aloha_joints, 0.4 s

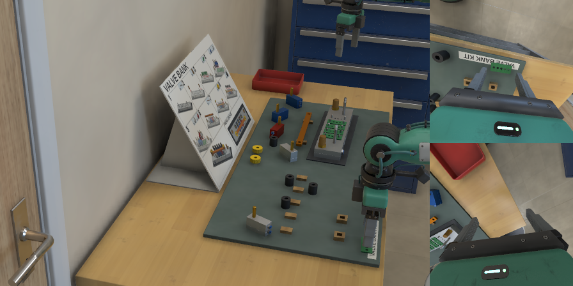R joints 91 15 -84 67 -91 96 -127, 703 -51 151, 0 0 -100, 0 -100 0, 110. L joints 85 114 -95 98 91 -80 6, 275 749 49, 1 0 -100, -38 93 0, 66. Torso joints 570. Base. Camera -92 1880 837, 50 -74 -46, -82 -57 2
[1.480, 1.987, -1.654, 1.703, 1.582, -1.391, 0.098, 0.60, 1.594, 0.259, -1.467, 1.178, -1.593, 1.681, -2.222, 1.00, 0.570, 0.000, 0.000, 0.000]

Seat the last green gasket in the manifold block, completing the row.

[1.474, 1.984, -1.677, 1.702, 1.581, -1.362, 0.100, 0.60, 1.594, 0.259, -1.467, 1.178, -1.593, 1.681, -2.223, 1.00, 0.570, 0.000, 0.000, 0.000]
